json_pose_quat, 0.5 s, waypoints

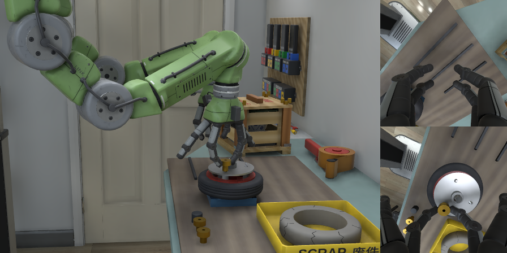R 469 -23 124, -3 7 -100, 91 42 0, 126, tips 19 -102 129, 18 103 128, -18 19 148, -18 -18 148. L 487 228 118, 0 0 -100, 72 69 0, 40, tips 18 28 147, 18 -28 146, -18 -28 146, -18 28 146. Base. Camera 275 -1089 442, 11 97 -22, 99 -11 1
{"right": {"position": [0.469, -0.023, 0.124], "rotation": [0.031, -0.538, -0.842, -0.020], "gripper": 0.126, "thumb": [0.019, -0.102, 0.129], "index": [0.018, 0.103, 0.128], "middle": [-0.018, 0.019, 0.148], "ring": [-0.018, -0.018, 0.148]}, "left": {"position": [0.487, 0.228, 0.118], "rotation": [0.000, -0.392, -0.920, -0.001], "gripper": 0.040, "thumb": [0.018, 0.028, 0.147], "index": [0.018, -0.028, 0.146], "middle": [-0.018, -0.028, 0.146], "ring": [-0.018, 0.028, 0.146]}, "base": [0.000, 0.000, 0.000]}

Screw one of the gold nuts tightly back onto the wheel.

{"right": {"position": [0.477, -0.022, 0.124], "rotation": [0.025, -0.743, -0.668, -0.026], "middle": [-0.018, 0.011, 0.146], "ring": [-0.018, -0.011, 0.146]}, "left": {"position": [0.487, 0.227, 0.118], "gripper": 0.039}}
